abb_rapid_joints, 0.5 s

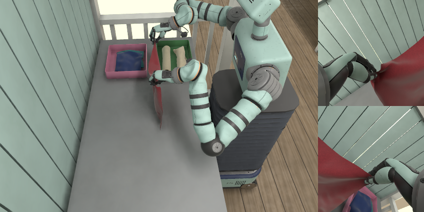R joints 83 53 -45 129 89 -130 123, 496 -107 335, 37 0 -93, 93 0 37, 0, tips 12 33 106, 17 44 106, 2 43 107. L joints 51 45 -9 133 79 -116 95, 495 160 322, 36 -31 -88, -93 0 -38, 0, tips 13 -34 103, 17 -45 104, 4 -44 104. Torso joints 238. Base. Camera 483 920 1067, 0 -65 -76, -100 2 -2
T_ROB_R: MoveAbsJ [82.6,52.6,-44.7,128.6,88.8,-130.1,123.0], vmax, fine, tool0;
T_ROB_R: g_MoveTo 0.0;
T_ROB_R: Set_thumb [12.4,33.4,106.1];
T_ROB_R: Set_index [17.2,43.7,105.9];
T_ROB_R: Set_middle [2.5,42.7,106.6];
T_ROB_L: MoveAbsJ [51.3,45.0,-9.3,133.0,79.1,-116.2,95.5], vmax, fine, tool0;
T_ROB_L: g_MoveTo 0.0;
T_ROB_L: Set_thumb [12.6,-33.6,103.4];
T_ROB_L: Set_index [17.2,-45.3,104.5];
T_ROB_L: Set_middle [3.7,-43.7,104.1];
Set_torso [238.0];
Set_base [0.0,0.0,0.0];

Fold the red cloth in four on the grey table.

T_ROB_R: MoveAbsJ [79.7,51.6,-44.4,127.2,83.4,-127.2,119.1], vmax, fine, tool0;
T_ROB_R: Set_thumb [13.9,51.4,100.2];
T_ROB_R: Set_index [16.4,31.8,102.0];
T_ROB_R: Set_middle [4.0,36.0,103.7];
T_ROB_L: MoveAbsJ [48.7,43.8,-8.7,131.4,75.5,-112.8,90.8], vmax, fine, tool0;
T_ROB_L: Set_thumb [14.0,-43.9,99.6];
T_ROB_L: Set_index [16.9,-38.5,101.7];
T_ROB_L: Set_middle [3.8,-41.2,102.8];
Set_base [0.1,-0.1,0.0];
